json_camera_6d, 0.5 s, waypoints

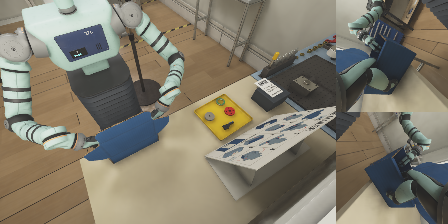R -260 165 695, 27 73 63, 85 -48 20, 3, tips 13 37 101, 21 53 104, 1 53 103. L -66 84 761, 9 81 58, 88 -34 33, 4, tips 12 -36 102, 18 -52 105, 4 -53 104. Base. Camera 1463, -4 -58 -81
{"right": {"position": [-0.260, 0.165, 0.695], "rotation": [-0.448, -0.486, 0.750, 0.853, -0.484, 0.196], "gripper": 0.003, "thumb": [0.013, 0.037, 0.101], "index": [0.021, 0.053, 0.104], "middle": [0.001, 0.053, 0.103]}, "left": {"position": [-0.066, 0.084, 0.761], "rotation": [-0.465, -0.481, 0.743, 0.880, -0.341, 0.330], "gripper": 0.004, "thumb": [0.012, -0.036, 0.102], "index": [0.018, -0.052, 0.105], "middle": [0.004, -0.053, 0.104]}, "base": [0.000, 0.000, 0.000]}

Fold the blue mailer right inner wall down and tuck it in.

{"right": {"position": [-0.259, 0.174, 0.708], "rotation": [-0.448, -0.486, 0.750, 0.851, -0.489, 0.192], "gripper": 0.000, "thumb": [0.014, 0.039, 0.101], "index": [0.018, 0.051, 0.103], "middle": [0.004, 0.054, 0.104]}, "left": {"position": [-0.065, 0.089, 0.768], "rotation": [-0.458, -0.477, 0.750, 0.883, -0.342, 0.321], "gripper": 0.000, "thumb": [0.016, -0.055, 0.093], "index": [0.017, -0.037, 0.099], "middle": [0.004, -0.047, 0.102]}, "base": [0.000, 0.000, 0.000]}
